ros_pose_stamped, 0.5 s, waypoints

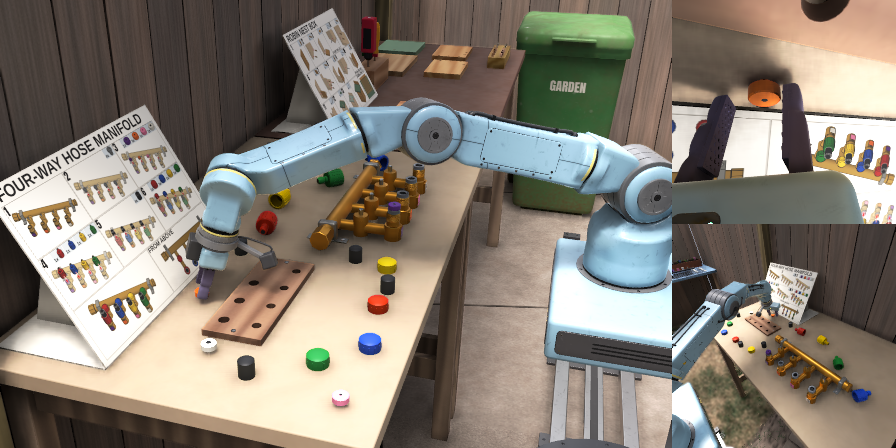R 738 358 23, 26 15 -95, -49 87 0, 40. Camera 204 1311 662, 27 -86 -44, -95 -30 0
pose: {position: {x: 0.7385, y: 0.3578, z: 0.0229}, orientation: {x: -0.253, y: 0.956, z: 0.039, w: 0.145}}
gripper: {position: 0.0400}

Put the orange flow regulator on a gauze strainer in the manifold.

pose: {position: {x: 0.7403, y: 0.3563, z: 0.0203}, orientation: {x: -0.248, y: 0.957, z: 0.037, w: 0.145}}
gripper: {position: 0.0184}
